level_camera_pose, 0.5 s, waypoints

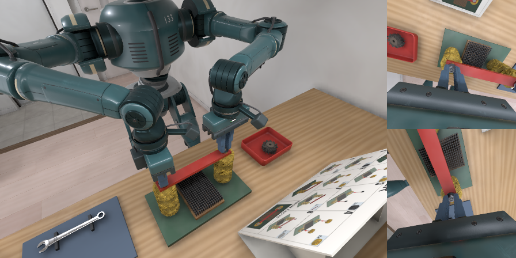R -100 401 277, -1 100 -1, 44 0 -90, 12. L 63 400 376, 1 100 1, -83 1 -55, 12. Base. Camera 571, -4 66 75, 100 6 0
R475600319499600499544500410012 L516600344501600501417501445012 B500500500

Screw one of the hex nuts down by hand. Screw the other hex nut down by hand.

R475600319500600499437499422000 L515600344501600501414500551000
